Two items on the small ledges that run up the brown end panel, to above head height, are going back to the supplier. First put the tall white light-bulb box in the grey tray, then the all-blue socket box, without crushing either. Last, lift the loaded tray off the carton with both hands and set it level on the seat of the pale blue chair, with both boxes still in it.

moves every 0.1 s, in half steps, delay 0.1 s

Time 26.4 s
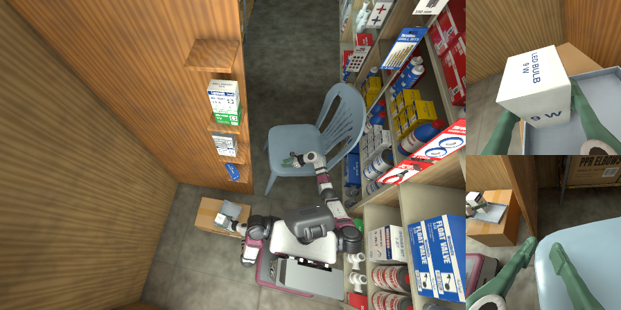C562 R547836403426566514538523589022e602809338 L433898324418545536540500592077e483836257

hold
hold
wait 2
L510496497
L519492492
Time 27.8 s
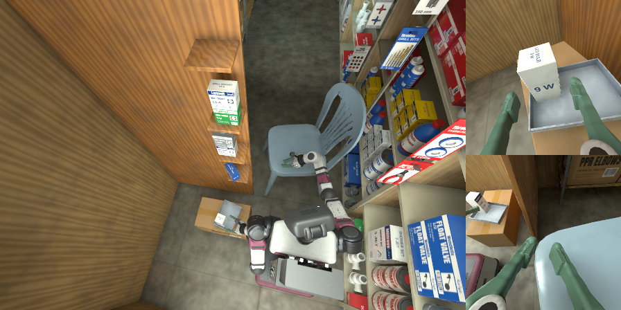C562 R547836403426566514538523589022e602809338 L448891317419546536541500591081e497832248

hold
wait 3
L500502500
hold
hold
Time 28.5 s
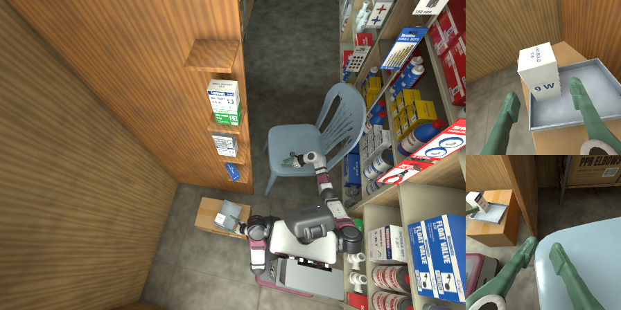C562 R547836403426566514538523589022e602809338 L447891317419545536541500591081e497833248

hold
R500498500
R500494500e500494500 L500494500e500494500
R500488500e500488500 L500488500e500486500
R502480500e500480500 L500480500e500480502
R502474498e500474500 L500474500e500474502
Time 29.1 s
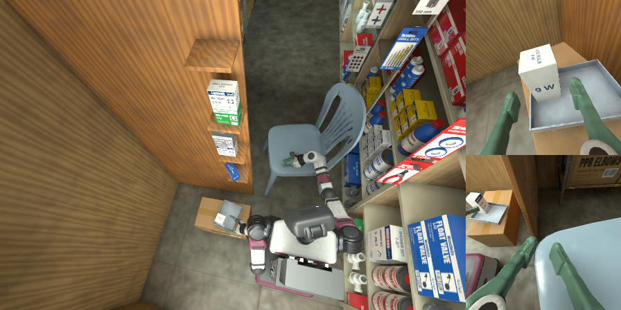C562 R547834403426566515538523589022e602807338 L447889317419545536541500591081e497830248

R500468498e500468500 L500468500e500468502
R500462500e500462500 L500462500e500462500
R500456500e500458500 L500456500e502460500
R500452500e500456502 L500452500e504456498
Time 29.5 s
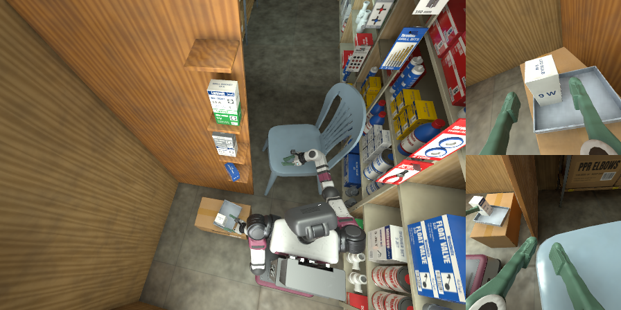C562 R547828403426566514538523589022e602801338 L447882317419545536541500591081e497824248

R500450500e500456502 L500450500e503456496
R500454500e500458500 L500456500e502458498
R500460500e500460500 L500460500e500460500
R500462500e500460500 L500462500e500460502
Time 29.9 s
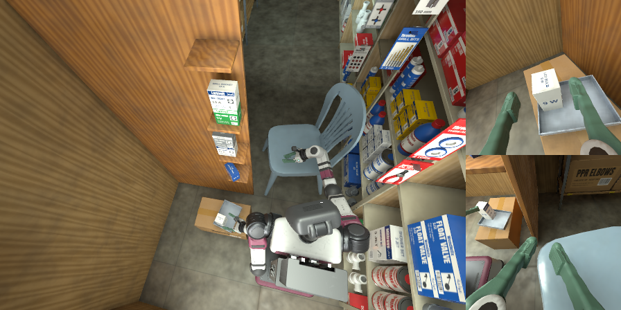C562 R547816403426566515538523589022e602789338 L447871317419546536541500591081e498812248

R500462500e500460500 L500460500e500460502
R500460500e500460500 L500458500e500460500
R500458498e500460500 L500458500e500460500
R500460500e500460500 L500462500e500460502
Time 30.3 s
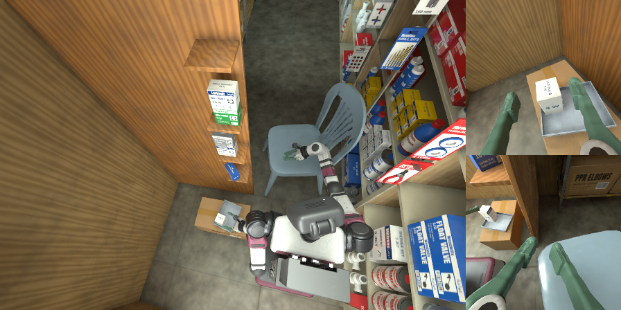C562 R547807403426566514538523589022e602781338 L447862317419545536541500591081e498803248

R500460500e500460500 L500460500e500460500
R500460500e500460500 L500460500e500460500
R500460500e500460500 L500460500e500460500
R500462500e500460500 L500462500e500462502
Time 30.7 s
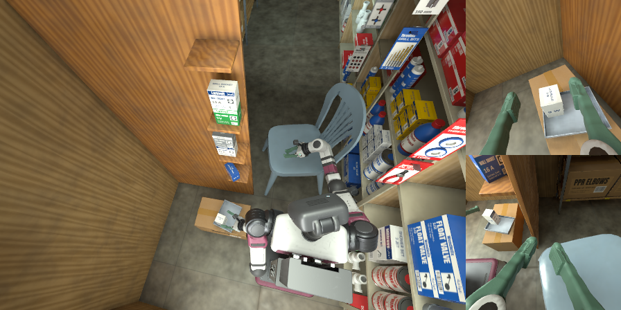C562 R547798403426566514538523589022e602772338 L447853317419546536541500591081e498795248

R500462500e500460500 L500462500e500462502
R500458500e500460500 L500458500e500460500
R500458500e500460500 L500458500e500460500
R500460500e500460500 L500460500e500460500
